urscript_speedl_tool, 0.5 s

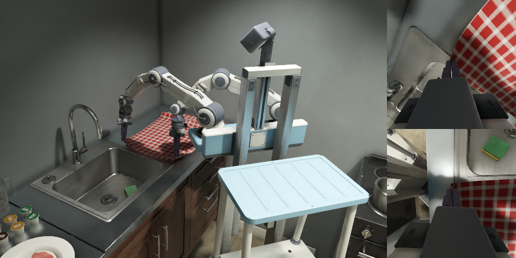R -68 924 1507, -1 93 -38, -81 21 55, 3. L -387 925 1670, -12 99 -2, 95 12 28, 2. Camera 1886, 1 45 89, 100 -3 0

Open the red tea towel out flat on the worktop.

speedl(in_tool([0.006, 0.000, 0.011, 0.02, 0.01, -0.01]), a=5) # right
rq_move(255) # right
speedl(in_tool([-0.008, -0.004, 0.009, 0.02, 0.00, 0.00]), a=5) # left
rq_move(251) # left
